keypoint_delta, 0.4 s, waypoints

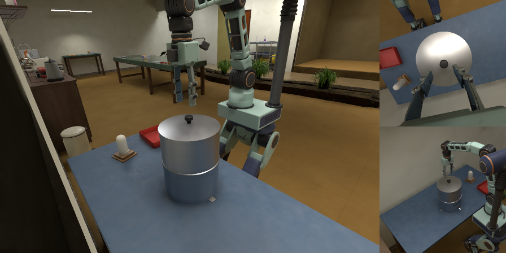R -23 200 644, 1 100 1, 63 0 -78, 62. Base. Camera 593, -2 43 90, 100 4 0

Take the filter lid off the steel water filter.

R507511499496500503501500496 B500500500
